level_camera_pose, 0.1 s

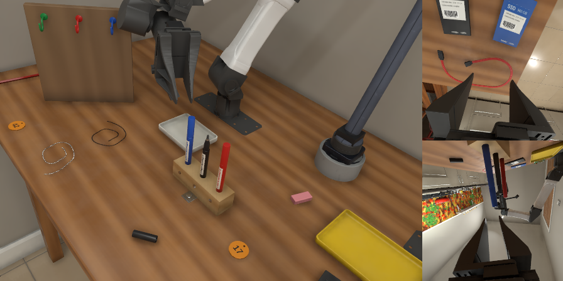R -17 349 559, 31 13 -94, 95 4 32, 26. L 238 408 110, -5 100 -2, 66 2 -75, 75. Camera 519, 6 62 78, 99 -10 0
R496587390531513406595504532026 L560602277495600498566502425075

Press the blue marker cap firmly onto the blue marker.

R495583392525512404596506526026
